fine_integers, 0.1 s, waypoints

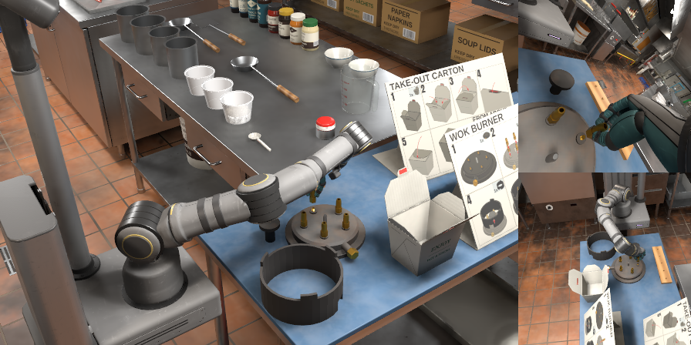R 530 38 981, -1 0 -100, -38 92 1, 7, tips 13 29 104, 20 50 105, 5 47 105. Base. Camera -234 -1020 1906, 42 73 -55, 85 -53 -5
52959,3801,98077,6099,-30763,-67,669,1260,2938,10417,1988,5016,10514,488,4720,10504,0,0,0

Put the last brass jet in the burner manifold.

53109,3688,96689,6260,-30743,60,0,1317,3931,10109,1887,4588,10418,551,4284,10316,36,35,6
